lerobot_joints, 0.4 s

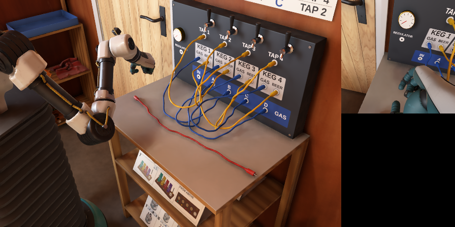R joints 12 33 127 24 -90 61, 485 -317 140, 21 35 -91, 82 -57 -4, 14, tips 17 27 106, 17 67 108, 6 43 74, -10 40 66, -22 39 59. Torso joints 296. Base. Camera -508 -947 754, 73 37 -58, 43 -90 -4
{"j1.pos": 12.2, "j2.pos": 33.2, "j3.pos": 126.9, "j4.pos": 23.8, "j5.pos": -90.1, "j6.pos": 61.2, "grip.pos": 14, "thumb_x.pos": 17.4, "thumb_y.pos": 26.8, "thumb_z.pos": 106.4, "index_x.pos": 17.2, "index_y.pos": 67.5, "index_z.pos": 108.0, "middle_x.pos": 6.2, "middle_y.pos": 43.4, "middle_z.pos": 73.8, "ring_x.pos": -9.8, "ring_y.pos": 40.2, "ring_z.pos": 65.8, "little_x.pos": -21.6, "little_y.pos": 38.7, "little_z.pos": 59.4, "t1.pos": 295.8, "forward.pos": 0.0, "left.pos": 0.0, "turn_left.pos": 0.0}

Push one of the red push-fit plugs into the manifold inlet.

{"j1.pos": -0.9, "j2.pos": 49.1, "j3.pos": 127.1, "j4.pos": 40.6, "j5.pos": -73.8, "j6.pos": 63.1, "grip.pos": 15, "thumb_x.pos": 17.4, "thumb_y.pos": 26.7, "thumb_z.pos": 106.4, "index_x.pos": 16.6, "index_y.pos": 67.9, "index_z.pos": 107.4, "middle_x.pos": 6.2, "middle_y.pos": 43.7, "middle_z.pos": 73.1, "ring_x.pos": -9.8, "ring_y.pos": 40.1, "ring_z.pos": 65.5, "little_x.pos": -21.4, "little_y.pos": 38.7, "little_z.pos": 59.4, "t1.pos": 295.8, "forward.pos": 0.1, "left.pos": -0.1, "turn_left.pos": 0.0}
